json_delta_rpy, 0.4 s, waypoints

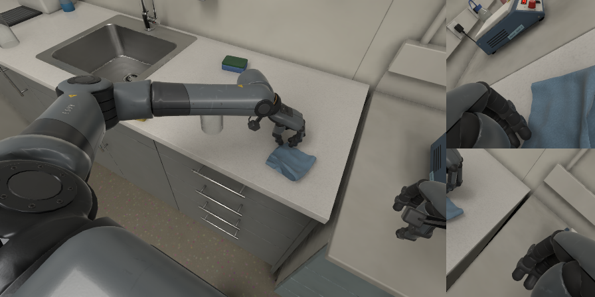R 420 -171 140, 0 0 -100, 100 4 0, 36, tips 17 20 123, 26 73 125, 6 73 124, -13 41 67. L 599 98 18, 8 -4 -100, -42 91 -7, 13, tips 17 -32 124, 25 -62 124, 6 -62 124, -13 -40 67. Camera 114 38 556, 54 31 -79, 50 -87 0

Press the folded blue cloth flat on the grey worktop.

{"right": {"position": {"x": 0.8, "y": 0.1, "z": -0.2}, "grip": 0.39, "thumb": {"thumb_x": 0.3, "thumb_y": -0.5, "thumb_z": 0.2}, "index": {"index_x": 0.1, "index_y": -0.2, "index_z": -0.5}, "middle": {"middle_x": 0.0, "middle_y": -0.4, "middle_z": 0.0}, "ring": {"ring_x": -0.1, "ring_y": 0.0, "ring_z": 0.1}}, "left": {"position": {"x": 0.0, "y": -0.9, "z": -4.4}, "rotation": {"roll": 3.7, "pitch": -0.1, "yaw": 0.0}, "thumb": {"thumb_x": -0.6, "thumb_y": 0.1, "thumb_z": 0.2}, "index": {"index_x": -0.2, "index_y": 0.6, "index_z": 0.4}, "middle": {"middle_x": 0.0, "middle_y": -0.2, "middle_z": 0.1}, "ring": {"ring_x": 0.0, "ring_y": 0.1, "ring_z": 0.3}}}
